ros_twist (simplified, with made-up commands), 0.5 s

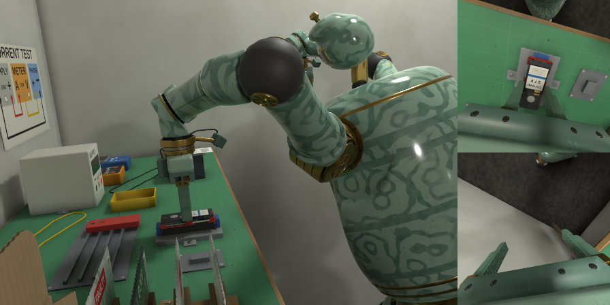R 579 -384 167, 0 0 -100, 0 100 0, 110. L 347 437 50, 0 1 -100, -75 66 0, 39. Base. Camera -296 995 338, 66 -72 -20, -75 -66 -10

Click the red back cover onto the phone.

right_twist: {linear: {x: 0.000, y: 0.000, z: 0.000}, angular: {x: 0.00, y: 0.00, z: 0.00}}
right_gripper: {position: 0.110}
left_twist: {linear: {x: -0.001, y: 0.001, z: -0.001}, angular: {x: 0.00, y: 0.00, z: 0.00}}
left_gripper: {position: 0.054}
cmd_vel: {linear: {x: 0.000, y: 0.000}, angular: {z: 0.000}}
